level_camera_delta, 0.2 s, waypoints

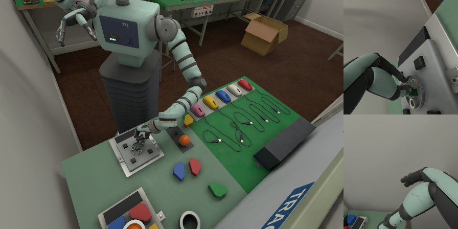R -282 282 516, 36 53 -77, -91 0 -42, 81, tips 13 -10 103, 18 89 104, 3 90 105. L -88 683 370, -22 88 -43, 90 1 -43, 1, tips 13 -29 104, 14 -49 105, 6 -37 58. Base. Camera 742, 7 78 62, 100 -9 0

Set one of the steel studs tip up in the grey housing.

R500500500 L500506500500500500499t501495499i501505498m500500500
